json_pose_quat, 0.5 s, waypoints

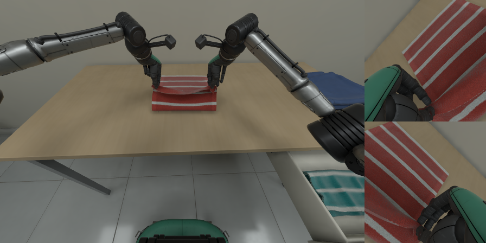R 648 -128 910, -14 -1 -99, 98 12 -14, 2, tips 16 41 122, 21 58 125, 4 57 125, -12 53 122, -27 55 109. L 651 109 910, -14 2 -99, -98 15 15, 0, tips 15 -38 123, 16 -56 124, 7 -45 62, -10 -43 56, -22 -42 51. Base. Head 0 35. Camera 189 0 1198, 66 0 -75, 0 -100 0
{"right": {"position": [0.648, -0.128, 0.910], "rotation": [0.050, -0.662, -0.746, 0.052], "gripper": 0.002, "thumb": [0.016, 0.041, 0.122], "index": [0.021, 0.058, 0.125], "middle": [0.004, 0.057, 0.125], "ring": [-0.012, 0.053, 0.122], "little": [-0.027, 0.055, 0.109]}, "left": {"position": [0.651, 0.109, 0.910], "rotation": [0.047, 0.651, -0.756, -0.056], "gripper": 0.000, "thumb": [0.015, -0.038, 0.123], "index": [0.016, -0.056, 0.124], "middle": [0.007, -0.045, 0.062], "ring": [-0.010, -0.043, 0.056], "little": [-0.022, -0.042, 0.051]}, "base": [0.000, 0.000, 0.000], "head": [0.000, 0.612]}

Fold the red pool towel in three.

{"right": {"position": [0.684, -0.128, 0.884], "rotation": [0.058, -0.661, -0.746, 0.059], "gripper": 0.000, "thumb": [0.017, 0.051, 0.118], "index": [0.020, 0.051, 0.123], "middle": [0.005, 0.053, 0.123]}, "left": {"position": [0.687, 0.108, 0.883], "rotation": [0.055, 0.650, -0.755, -0.063], "thumb": [0.016, -0.052, 0.118], "index": [0.019, -0.043, 0.119], "middle": [0.007, -0.045, 0.063], "ring": [-0.011, -0.043, 0.056], "little": [-0.021, -0.042, 0.051]}}
